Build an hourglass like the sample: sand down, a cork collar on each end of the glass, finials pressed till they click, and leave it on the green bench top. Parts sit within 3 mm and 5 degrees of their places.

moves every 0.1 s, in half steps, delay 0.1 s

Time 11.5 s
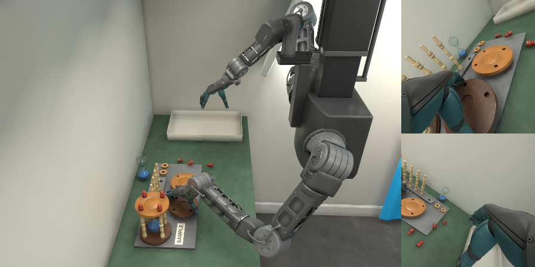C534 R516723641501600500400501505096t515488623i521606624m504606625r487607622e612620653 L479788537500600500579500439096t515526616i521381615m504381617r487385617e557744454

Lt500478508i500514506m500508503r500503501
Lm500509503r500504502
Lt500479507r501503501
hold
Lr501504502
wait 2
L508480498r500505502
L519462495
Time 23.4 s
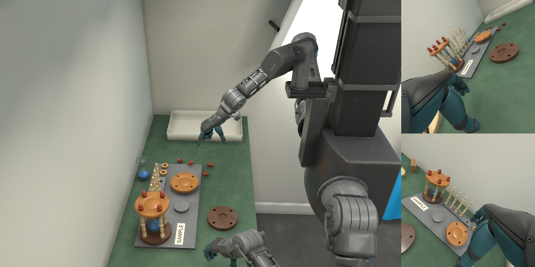C534 R510730573505600500401505489072t515488623i515605624m506544574r490540566e605642611 L518775457500600500574500432066t515493624i521413626m504412625r488412622e580736362

R477502492503494504500e491554520
R474502490502494505500e489558519
R470502488503492506500e485568519
R468502487503492506500e481576517
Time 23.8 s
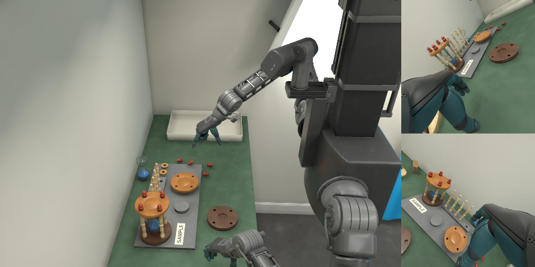C534 R505731571501600502401502485072t515488623i515605624m506544574r490540566e604651615 L518775457500600500574500432066t515493624i521413626m504412625r488412622e580737362

R464500487503494506500e482578515
R462498486503494506500e478582511
R463500484503494506500e473588508
R462498481503494506500e470594500
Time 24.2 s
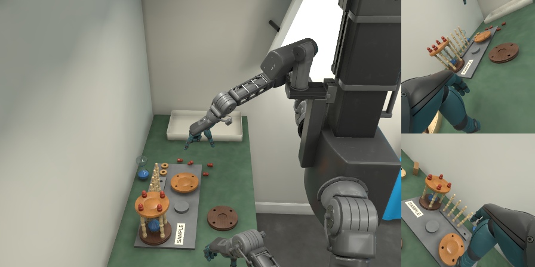C534 R496731567496600505402497479072t515488623i515605624m506544574r490540566e598673618 L518775457500600500574500432066t515493624i521413626m504412625r488412622e580737362

R462498481502496505500e464592491
R463498480503496504500e462592486
R464496478503498504500e460594478
R465498476501498503500e459592470
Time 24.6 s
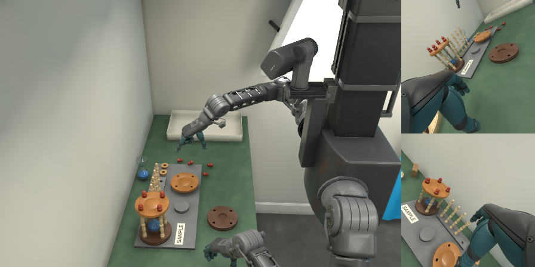C534 R487730563493600506403495476072t515488623i515605624m506544574r490540566e590694615 L518775457500600500574500432066t515493624i521413626m504412625r488412622e580737362

R468498475e458586465
R471498474500498500500e458580460
R473498474498498499500e458572456
R477500471498498499500e460566453
